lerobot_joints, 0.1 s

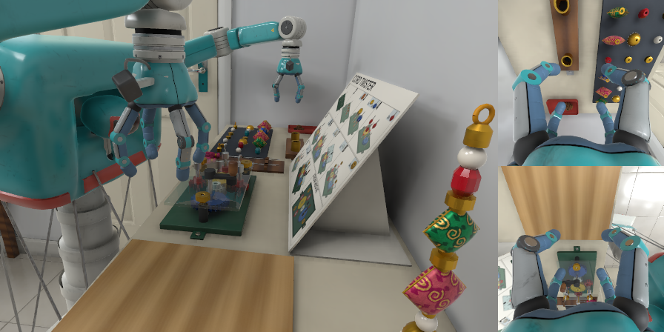R joints 86 69 -52 120 108 -103 -70, 383 -241 170, 0 0 -100, -80 60 0, 80, tips 0 -47 123, 46 0 123, 0 46 123, -46 0 123. L joints 77 96 -60 97 -76 98 -104, 427 487 163, 0 1 -100, -59 -81 0, 79, tips 0 46 123, 47 0 123, 0 -46 123, -46 0 123. Torso joints 324. Base. Camera 595 -604 314, -24 91 -34, 96 27 3
{"right_j1.pos": 85.7, "right_j2.pos": 69.5, "right_j3.pos": -51.9, "right_j4.pos": 120.3, "right_j5.pos": 107.7, "right_j6.pos": -103.0, "right_j7.pos": -70.4, "right_grip.pos": 63, "right_thumb_x.pos": 0.0, "right_thumb_y.pos": -46.6, "right_thumb_z.pos": 123.3, "right_index_x.pos": 46.4, "right_index_y.pos": 0.0, "right_index_z.pos": 123.1, "right_middle_x.pos": 0.0, "right_middle_y.pos": 46.4, "right_middle_z.pos": 122.9, "right_ring_x.pos": -46.5, "right_ring_y.pos": 0.0, "right_ring_z.pos": 123.3, "left_j1.pos": 77.2, "left_j2.pos": 95.7, "left_j3.pos": -59.5, "left_j4.pos": 97.2, "left_j5.pos": -75.6, "left_j6.pos": 98.0, "left_j7.pos": -104.2, "left_grip.pos": 63, "left_thumb_x.pos": 0.0, "left_thumb_y.pos": 46.2, "left_thumb_z.pos": 123.4, "left_index_x.pos": 46.5, "left_index_y.pos": 0.0, "left_index_z.pos": 122.9, "left_middle_x.pos": 0.0, "left_middle_y.pos": -46.2, "left_middle_z.pos": 123.2, "left_ring_x.pos": -46.3, "left_ring_y.pos": 0.0, "left_ring_z.pos": 123.1, "t1.pos": 324.3, "forward.pos": 0.0, "left.pos": 0.0, "turn_left.pos": 0.0}

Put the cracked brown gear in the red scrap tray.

{"done": true}
